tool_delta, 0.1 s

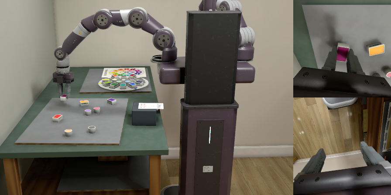R 294 560 2069, 0 100 0, -100 0 -4, 94. L -424 576 1733, -1 100 0, 98 1 -20, 28. Base. Camera 637, 0 32 95, 100 0 0

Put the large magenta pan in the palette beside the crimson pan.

R500500500 L538521484500501507495 B500500500
